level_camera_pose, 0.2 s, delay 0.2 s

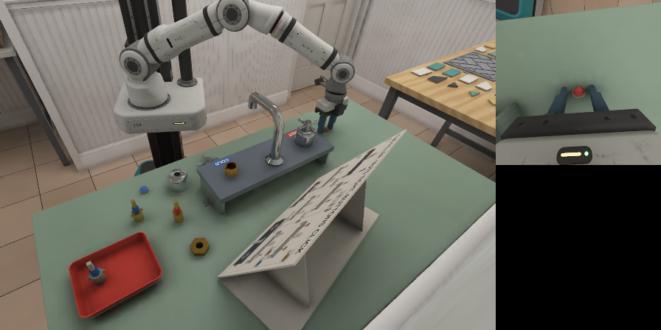R 316 582 841, 0 100 0, 83 0 56, 42. Camera 1414, 3 68 73, 100 -5 0
R579645460500600500583500556042

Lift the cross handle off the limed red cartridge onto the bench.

R578627458500600500583500556083
